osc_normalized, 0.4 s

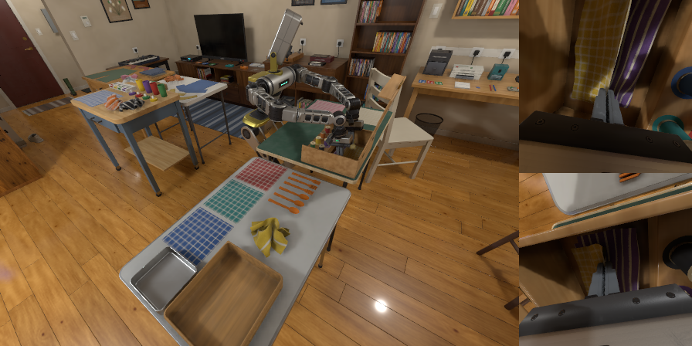R 615 -223 50, 21 2 -98, -98 -6 -21, 2. L 604 -53 48, 21 -15 -97, -98 -6 -20, 2. Base. Camera 899 -1179 728, -52 57 -63, 78 63 -7

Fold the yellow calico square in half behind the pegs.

[-0.047, -0.002, 0.005, -0.003, 0.038, 0.000, 0.95, -0.041, -0.003, 0.005, -0.002, 0.031, 0.000, 0.94, 0.000, 0.000, 0.000]
